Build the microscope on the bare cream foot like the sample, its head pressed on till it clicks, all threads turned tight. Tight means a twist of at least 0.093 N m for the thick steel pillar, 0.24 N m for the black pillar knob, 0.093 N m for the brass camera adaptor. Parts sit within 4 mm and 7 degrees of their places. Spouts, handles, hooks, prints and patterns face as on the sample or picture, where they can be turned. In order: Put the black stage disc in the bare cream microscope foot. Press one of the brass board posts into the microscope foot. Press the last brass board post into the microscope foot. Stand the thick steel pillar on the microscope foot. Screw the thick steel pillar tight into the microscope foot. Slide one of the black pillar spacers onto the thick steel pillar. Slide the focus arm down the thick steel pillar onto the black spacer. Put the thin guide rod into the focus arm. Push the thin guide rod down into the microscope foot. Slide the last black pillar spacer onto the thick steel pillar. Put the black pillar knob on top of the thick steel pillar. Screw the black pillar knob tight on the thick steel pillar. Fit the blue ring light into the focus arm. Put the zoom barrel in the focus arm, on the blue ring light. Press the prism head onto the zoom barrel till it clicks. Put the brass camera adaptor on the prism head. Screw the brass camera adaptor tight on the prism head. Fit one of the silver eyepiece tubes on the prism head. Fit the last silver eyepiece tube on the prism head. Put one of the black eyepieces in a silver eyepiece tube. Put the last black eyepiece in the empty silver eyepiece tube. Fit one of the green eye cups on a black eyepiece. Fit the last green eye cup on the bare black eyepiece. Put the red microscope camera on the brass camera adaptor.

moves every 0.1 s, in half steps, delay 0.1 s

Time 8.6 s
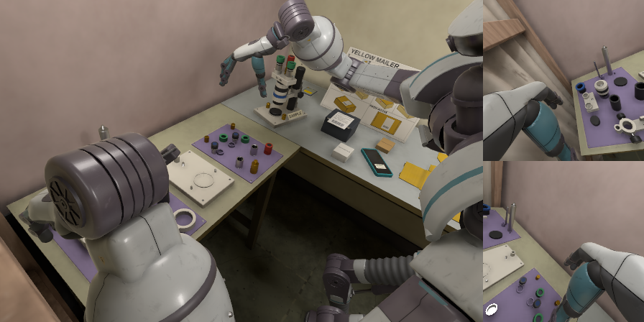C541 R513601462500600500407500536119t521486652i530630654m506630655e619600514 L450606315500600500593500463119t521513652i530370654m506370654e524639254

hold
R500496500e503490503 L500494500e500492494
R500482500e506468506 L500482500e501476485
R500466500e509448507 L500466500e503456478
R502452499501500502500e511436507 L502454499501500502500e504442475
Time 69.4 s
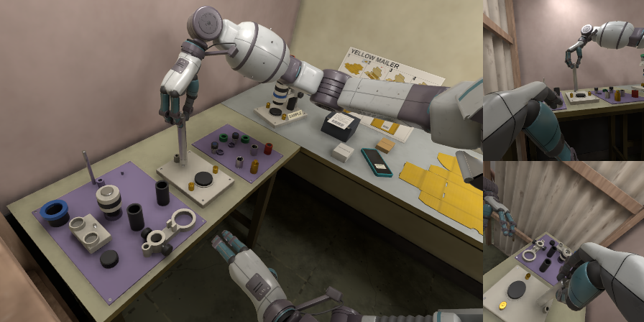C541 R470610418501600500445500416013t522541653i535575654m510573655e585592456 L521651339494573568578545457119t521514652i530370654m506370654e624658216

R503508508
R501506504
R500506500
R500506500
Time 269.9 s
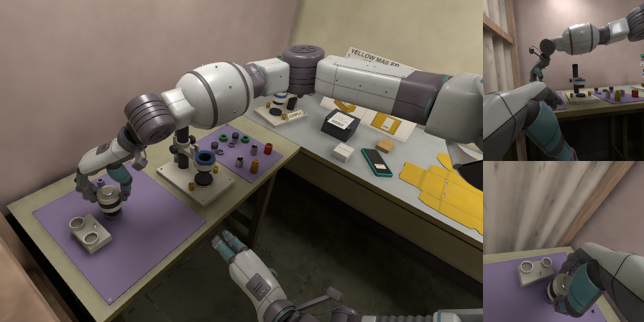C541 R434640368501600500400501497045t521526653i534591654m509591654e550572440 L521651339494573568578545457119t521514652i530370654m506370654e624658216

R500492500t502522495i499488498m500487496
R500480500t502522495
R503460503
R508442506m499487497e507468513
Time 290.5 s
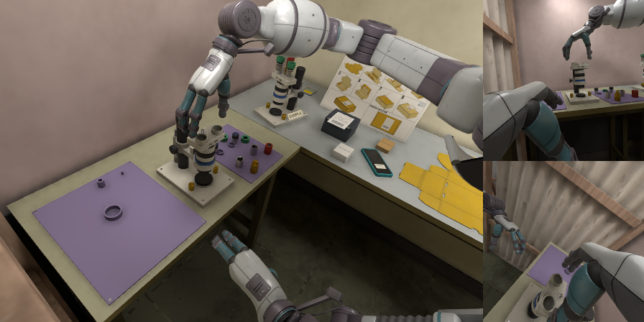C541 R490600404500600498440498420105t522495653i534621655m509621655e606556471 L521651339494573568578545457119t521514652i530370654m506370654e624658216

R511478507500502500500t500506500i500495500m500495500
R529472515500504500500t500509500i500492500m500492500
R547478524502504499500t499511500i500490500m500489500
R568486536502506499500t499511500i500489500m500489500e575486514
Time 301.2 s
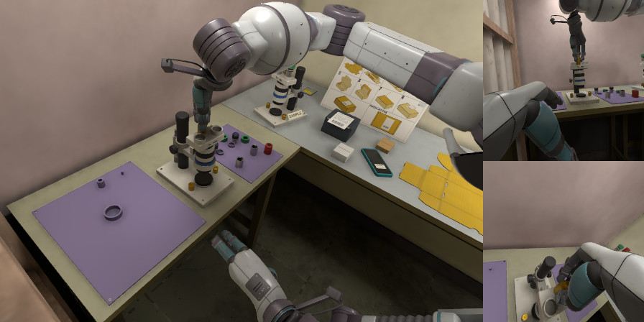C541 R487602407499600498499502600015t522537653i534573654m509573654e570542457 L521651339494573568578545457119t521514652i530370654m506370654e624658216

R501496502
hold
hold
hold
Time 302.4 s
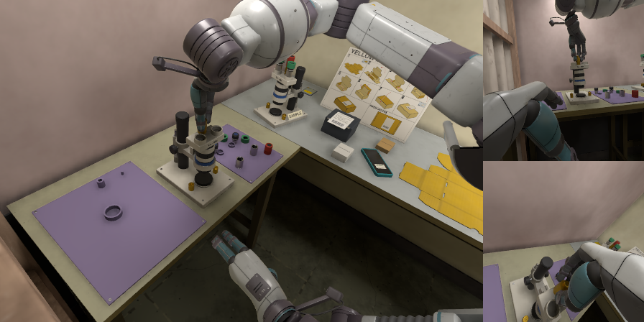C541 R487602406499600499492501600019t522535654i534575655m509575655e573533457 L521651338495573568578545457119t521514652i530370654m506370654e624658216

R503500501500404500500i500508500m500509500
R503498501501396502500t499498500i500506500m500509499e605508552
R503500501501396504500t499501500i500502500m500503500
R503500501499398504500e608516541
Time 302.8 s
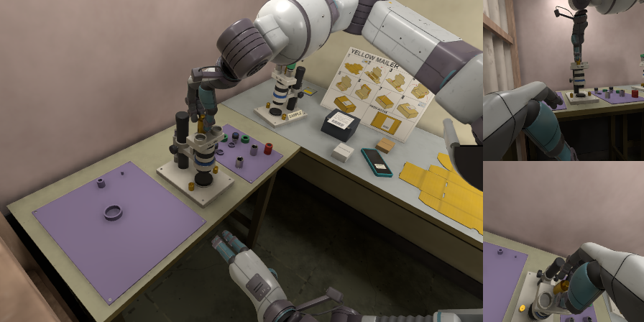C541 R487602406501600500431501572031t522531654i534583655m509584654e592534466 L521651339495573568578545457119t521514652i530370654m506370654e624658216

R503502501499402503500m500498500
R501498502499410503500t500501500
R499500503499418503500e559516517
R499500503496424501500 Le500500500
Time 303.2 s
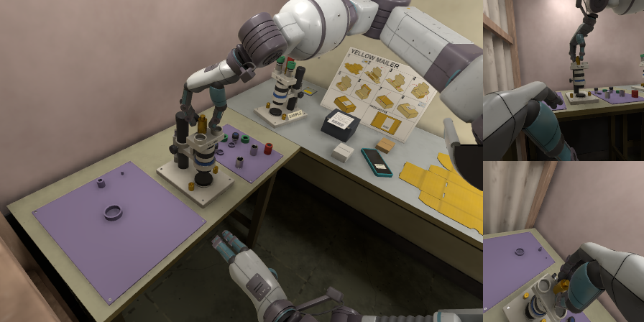C541 R487602406500600501401500513029t521533654i534582655m509583654e608537470 L521651339495573568578545457119t521514652i530370654m506370654e624657216

R499500503496428501500e526508508
R501504502498432501500
R499498503499432503500
R499502503498432501500
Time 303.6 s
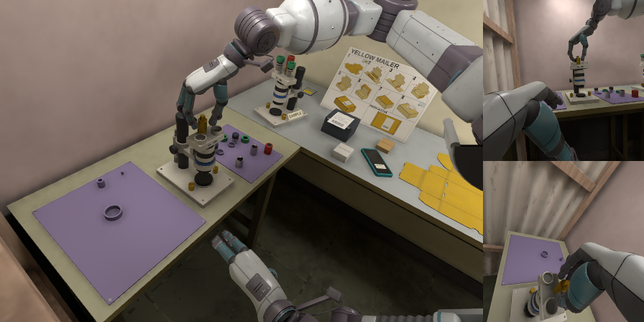C541 R487602406499600500408500462028t521533654i534582655m509583654e611539471 L521651339494573568578545457119t521514652i530370654m506370654e624658216

R498500501500430500500e476540498
R498500501499430498500
R500502500499424498500
R497500499499416498500
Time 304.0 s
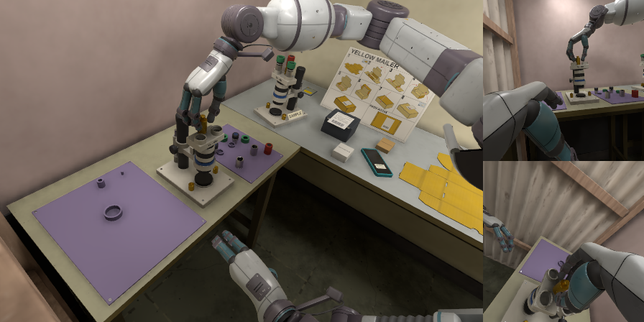C541 R487602407499600500438499422028t521533654i534582655m509583654e604546470 L521651339494573568578545457119t521514652i530370654m506370654e624658216

R499502498501414497500e426516477
R499502498501418497500
R499498498501438497500
R499500498499470498500
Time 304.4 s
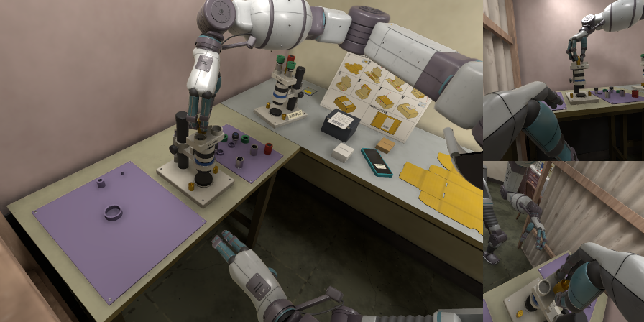C541 R487602407498600499492499400028t521533654i534582655m509583654e590549466 L521651339494573568578545457119t521514652i530370654m506370654e624657216

R500500500499492498500
hold
hold
Rt500505500i500496500m500496500
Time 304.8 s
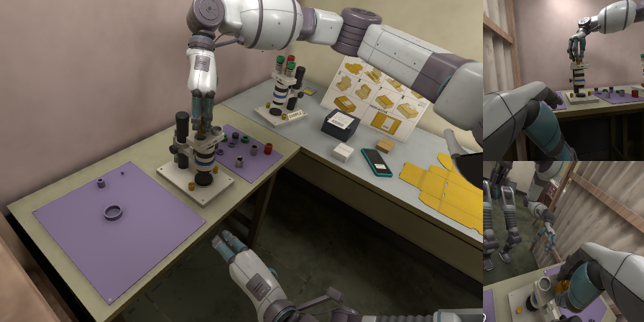C541 R487602406499600498500498400028t521533654i534582655m509583654e589550466 L521651339494573568578545457119t521514652i530370654m506370654e624657216

R500500500502502499500t500506500i500495500m500495500
Rt500506500i500495500m500495500
Rt500506500i500494500m500495500
Rt500501500i500495500m500495500
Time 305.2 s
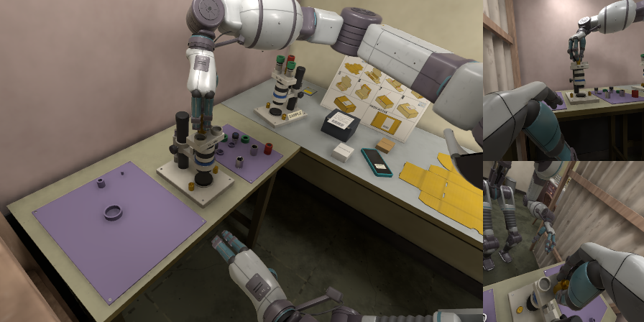C541 R487602407499600499499499400019t521538654i534577655m509578655e589549466 L521651339494573568578545457119t521514652i530370654m506370654e624657216

R500500500500502500500t500502499i500499500m500499500
Rt501508498i499498499m499498499
R500502500500502500500t501515496i499496498m499496498
Rt502518495i499493498m499493497
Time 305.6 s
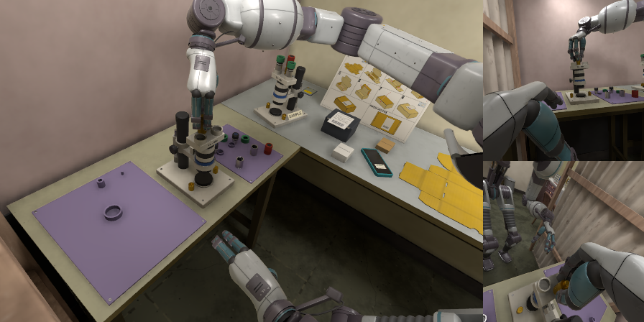C541 R487602407499600499498499400017t521539654i534576655m509577655e589549466 L521651339494573568578545457119t521514652i530370654m506370654e624657216

R500500500500506500500i499493498m500493497
R500500500500526500500i499492498m500492497e525492510
R500500500498550501500
R503500501498570501500e563486522
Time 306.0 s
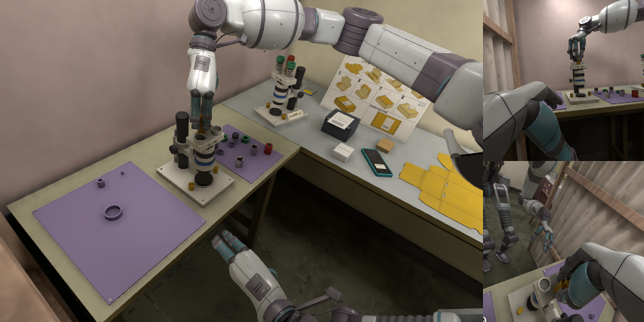C541 R487602406500600500485500401014t521540653i534575655m509576655e594548468 L521651339495573568578545457119t521514652i530370654m506370654e624658216

R503500501498584501500
R500500500498584501500
R500500500498578501500e553476513
R500500500498574501500 Le500498500
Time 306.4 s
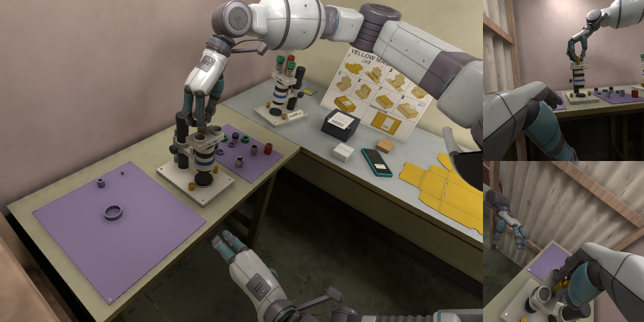C541 R487602406500600499434500425014t521540653i534575655m509576655e607544471 L521651339494573568578545457119t521514652i530370654m506370654e624658216

R502500499499572503500
R502500499499570503500
R500500500498570501500e509500501
R500500500500572500500
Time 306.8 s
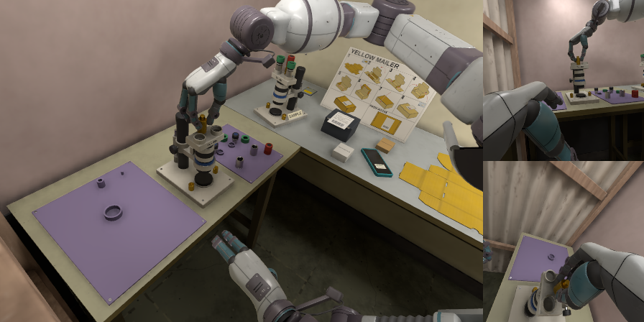C541 R487602406500600499405499468014t521541653i534575655m509577655e611540472 L521651339495573568578545457119t521514652i530370654m506370654e624658216

R499500498500574500500
R499500498500576500500
R500500500500582500500e449492486
R498500501501590497500
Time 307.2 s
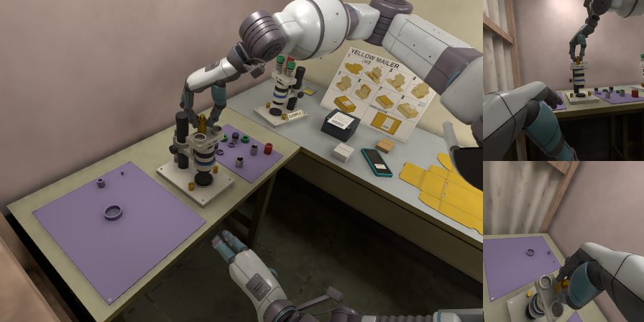C541 R487602406499600498402500521014t521541653i534575655m509576655e605540470 L521651339494573568578545457119t521514652i530370654m506370654e624658216

R497500499501598497500e407480469
R497500499501604497500
R498500501501606497500e387484451
R499500498501604496500e390480445
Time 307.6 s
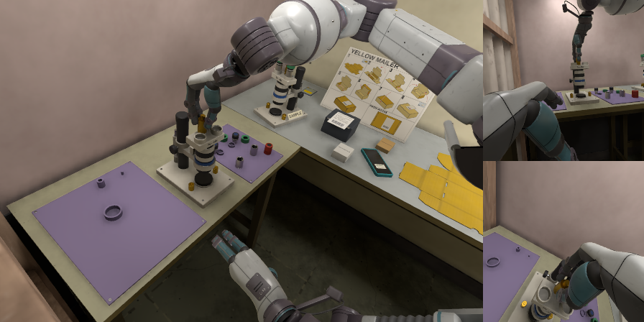C541 R487602406499600497440501580014t521540653i534575655m509576654e586537464 L521651339494573568578545457119t521514652i530370654m506370654e624657216

R499500498502596495500e402456443
R499500498502584495500e421434443 Le500504500
R500498500503554497500e452444460
R503498501501524497500
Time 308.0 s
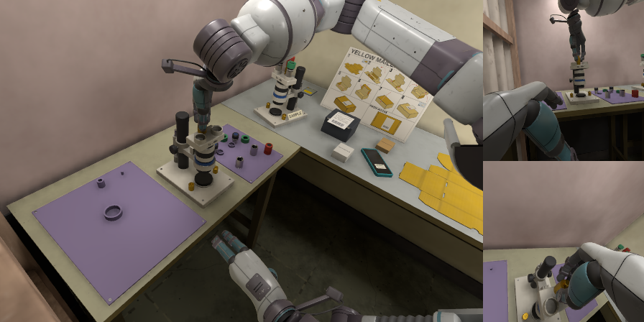C541 R487602406498600498500502600014t521540653i534575655m509576654e570527454 L521651339494573568578545457119t521514652i530370654m506370654e624658216

hold
hold
hold
hold
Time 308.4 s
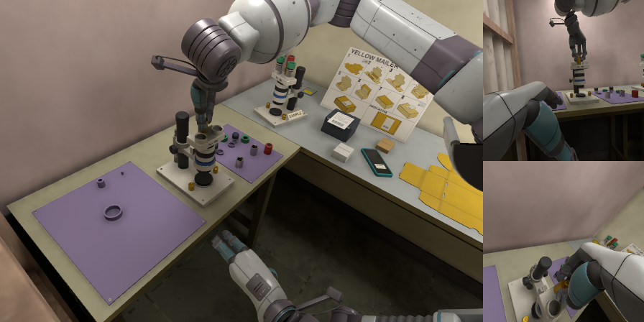C541 R487602406499600499505501600014t521540653i534575655m509576655e570527454 L521651339494573568578545457119t521514652i530370654m506370654e624658216

Rt501510497i499495498m500495498e499490496
R500500500500498500500t500502500i500499500m500499500e501480496
Rt500499500i500501500m500501500e500478494
R500498500500494500500e502478495
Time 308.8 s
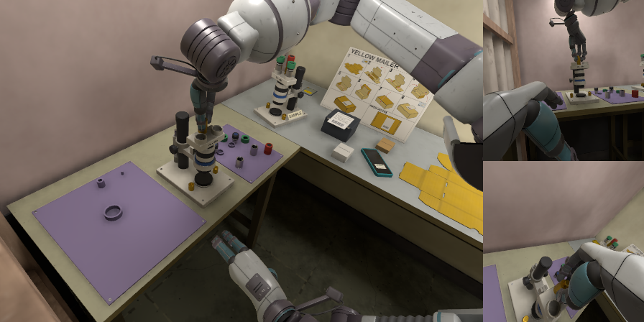C541 R487602406499600499504501600016t521539654i534575655m509577655e570524453 L521651339494573568578545457119t521514652i530370654m506370654e624658216

R500500500500474500500t500500499i500501500m500501500e520482508
R501498502501448502500i500502500m500502500
R503500501501420502500t500497500i500504500m500505500
R503502501501400502500t500494500i500507500m500507500
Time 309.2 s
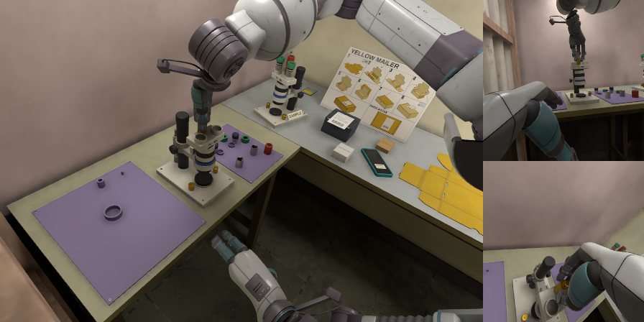C541 R487602406500600499479501598019t521538653i534577655m509579655e577522457 L521651338495573568578545457119t521514652i530370654m506370654e624658216

R503500501501392502500t500495500i499505500m500505500
R503500501501390502500t500498500m500501500e612530554
R503500501501396502500
R503500501499404504500m500498500e595528536
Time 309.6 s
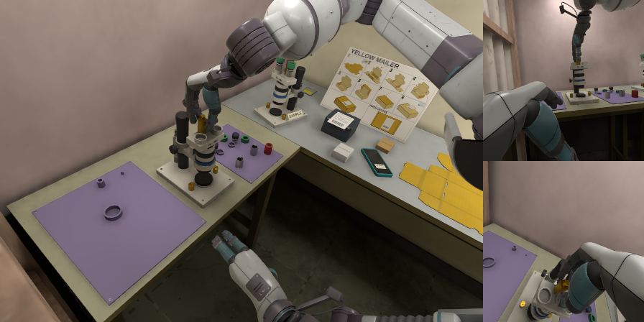C541 R487602406501600500412501548029t521533653i533583655m509583655e598527467 L521651339495573568578545457119t521514652i530370654m506370654e624658216

R501500502497412503500
R499498504497422503500
R499500503499428503500e537510510
R499500503499430503500
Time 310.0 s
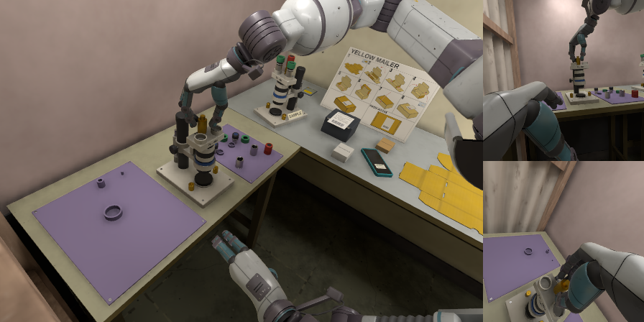C541 R487602406500600500400500498028t521533653i533583655m509582655e610531470 L521651339495573568578545457119t521514652i530370654m506370654e624658216

R498500501498432501500
R498498501498436501500
R498500501498436501500e488532502
R498500501500432500500e477554502 Le498498501
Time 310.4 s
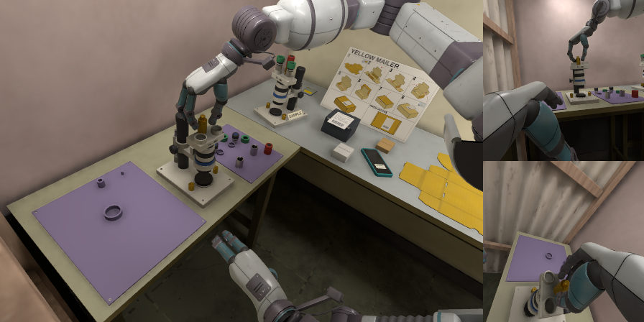C541 R487602406499600500412499452028t521533653i533583655m509582655e610535471 L521651339494573568578545457119t521514652i530370654m506370654e624658216

R500502500500428500500
R500504500499424498500
R498500501499418498500
R497500499502410499500e422520477
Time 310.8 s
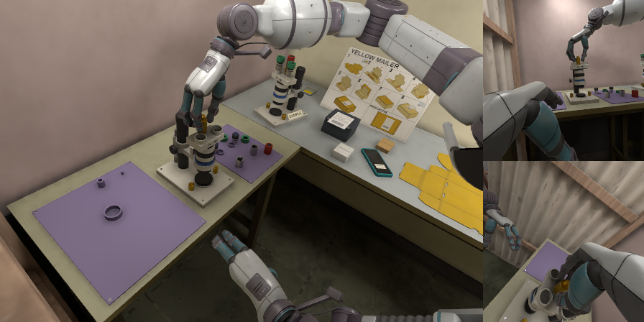C541 R487602407499600499449499414028t521533653i533583655m509582655e601544470 L521651339494573568578545457119t521514652i530370654m506370654e624658216

R499500498502410499500
R499500498501416497500e419508469
R499502498501444497500
R497500499501476497500
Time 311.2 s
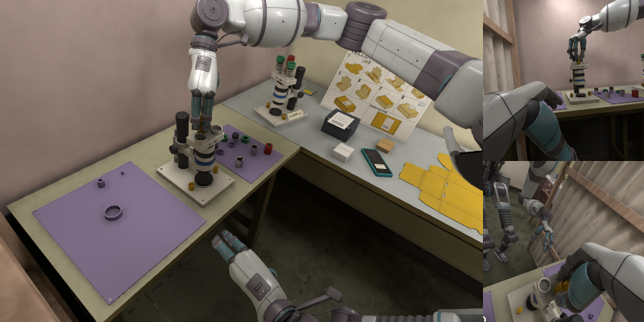C541 R487602407499600499507499400028t521533653i533583655m509582655e586546465 L521651339494573568578545457119t521514652i530370654m506370654e624658216

hold
hold
Rt500502500i500498500m500498500
R500500500t500505500i500494500m500495500
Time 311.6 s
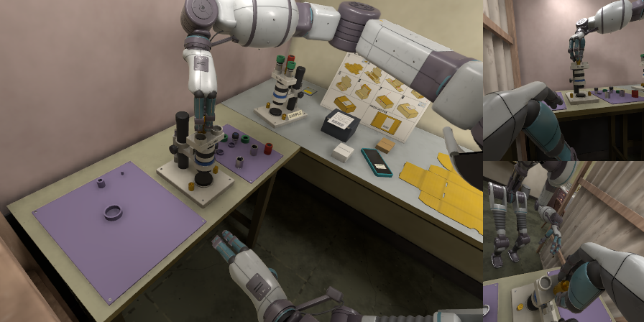C541 R487602406500600499512499401028t521534653i533582655m509582655e585546464 L521651339494573568578545457119t521514652i530370654m506370654e624658216

R500500500500502500500t500506500i500494500m500495500
Rt500505500i500493500m500494500
R500500500500502500500t500500499i500493500m500494500
Ri500493500m500499500
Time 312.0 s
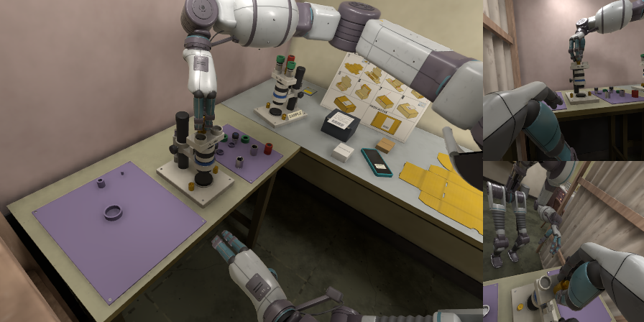C541 R487602407500600499511499401018t521538654i534576655m509577655e585546464 L521651339494573568578545457119t521514652i530370654m506370654e624658216

R500500500500502500500t501506499i500498499m500498499
Rt501514497i499498498m500497498
Rt501516497i499497498m499496498
R500500500500506500500t501513497m499495498
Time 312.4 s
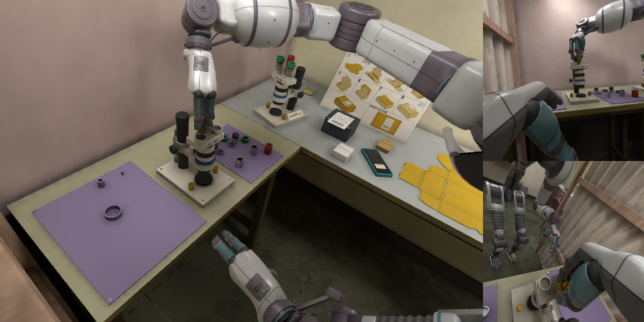C541 R487602407500600499510499400016t521539653i534575655m509576655e586546465 L521651339494573568578545457119t521514652i530370654m506370654e624658216

R502500499500528500500i499494498
R502500499500552500500m500494497e547492519
R503500501498574501500t501512497i499493498
R503500501498590501500t502514496i499492498m500493497e584480528
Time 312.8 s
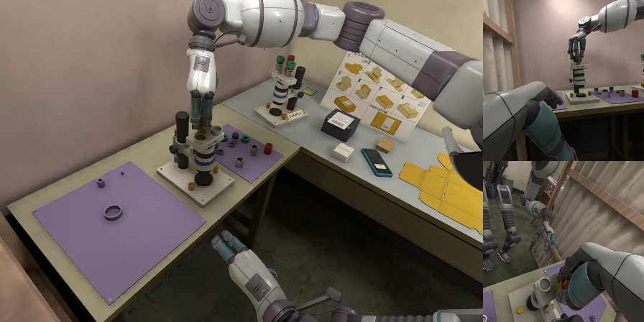C541 R487602406500600500484500401015t521539653i534575655m509576654e594545468 L521651339495573568578545457119t521514652i530370654m506370654e624658216

R503500501496590501500t502516495i499492497m500492497
R500500500496580501500
R500500500498574501500e548474511
R500498500499570503500t502515496
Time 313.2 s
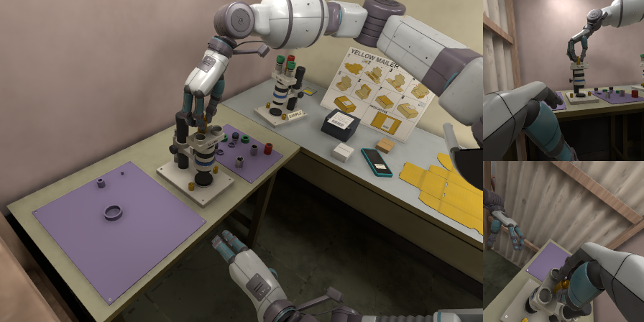C541 R487602406501600499426500433014t521540653i534575655m509576654e607540471 L521651339495573568578545457119t521514652i530370654m506370654e624658216

R502498499499568503500
R502498499499566503500
R500500500498568501500e505504502
R499500498500572500500e492520501 Le501500502
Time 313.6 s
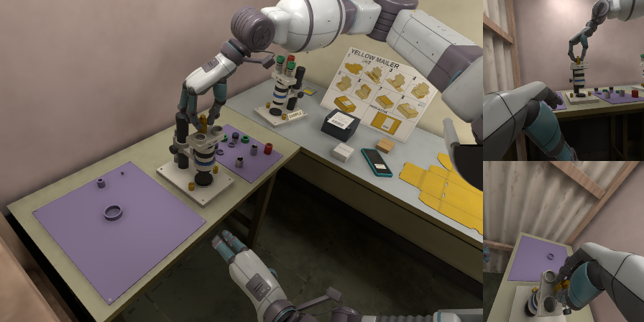C541 R487602406500600499405499470015t521540653i534575655m510576654e611537471 L521651339495573568578545457119t521514652i530370654m506370654e624658216

R499500498500574500500
R500498500500580500500
R500498500500586500500e443488484
R497500499500592500500
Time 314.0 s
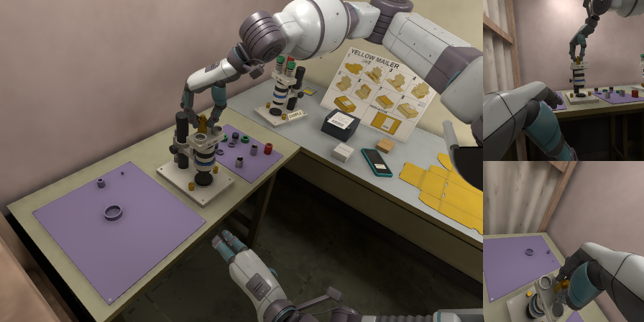C541 R487602406500600498403500525015t521540653i534575655m510576654e604539470 L521651339494573568578545457119t521514652i530370654m506370654e624658216

R497500499501600497500e404480468
R497500499501606497500
R497500499501610497500e385484449
R499500498501606497500e389466444
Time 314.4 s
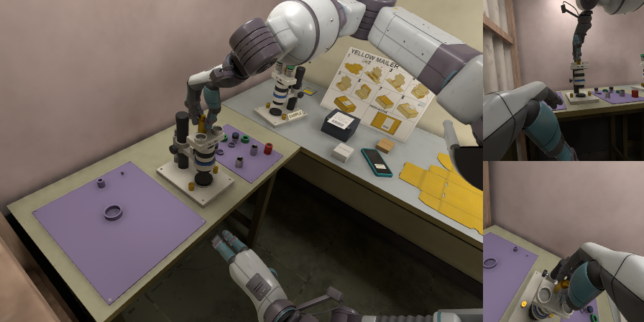C541 R487602406499600497444502583015t521540653i534575655m510576654e584536463 L521651339494573568578545457119t521514652i530370654m506370654e624658216

R499498498502596495500e405428436 Le499500498
R500498500502576495500e430412440
R501498502503544497500
hold
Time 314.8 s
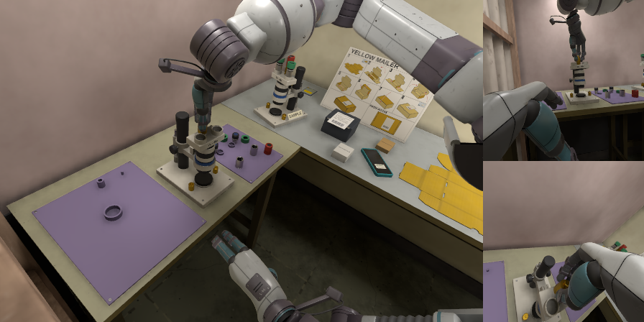C541 R487602406499600498502502600015t521540653i534574654m510576654e570523453 L521651338494573568578545457119t521514652i530370654m506370654e624658216

hold
hold
hold
Rt502514496m499493497e501486497
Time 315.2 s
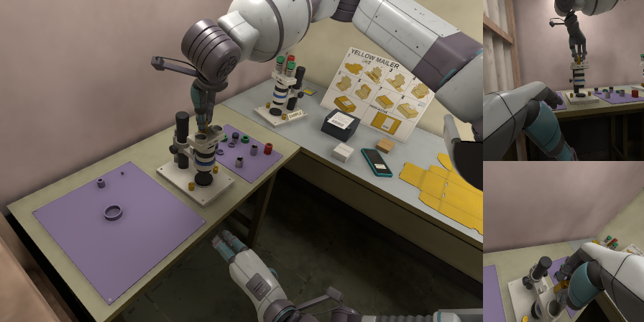C541 R487602406500600499505501600015t522540653i534574654m510576654e569523453 L521651339494573568578545457119t521514652i530370654m506370654e624658216

Rt501506498i499497499m500497499e500478494
R500498500500498500500t500499500i500501500m501500500e502472493
R500500500500494500500m500501500e505476496
R500498500500474500500i500501500m500501500e520484508
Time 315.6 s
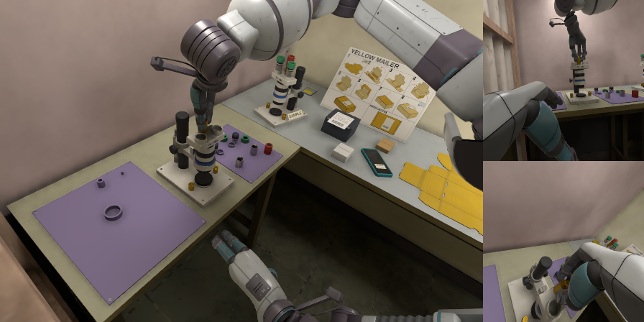C541 R487602406500600499504501600017t522538653i534576655m510576655e570518451 L521651339494573568578545457119t521514652i530370654m506370654e624658216

R500500500501448502500t499500500i500501500m500501500
R503500501501420502500t500499500i500502500m500502500
R503500501501400502500t500495500i500506500m500506500
R503500501501392502500m500507500
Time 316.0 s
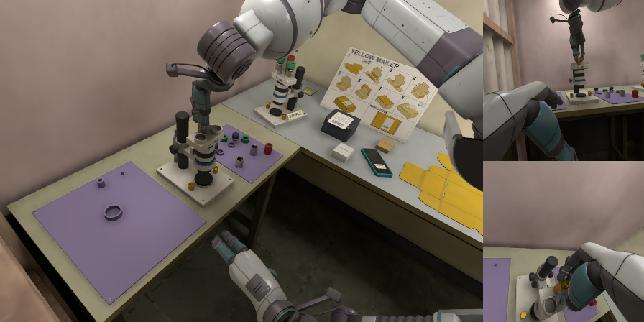C541 R487602406500600499462501592020t522537654i534577655m510578655e582520459 L521651338495573568578545457119t521514652i530370654m506370654e624658216

R503500501501390502500t500497500m500504500e613528556
R503500501499396503500i499501500
R501498502499404503500
R501500502499414503500e576526529
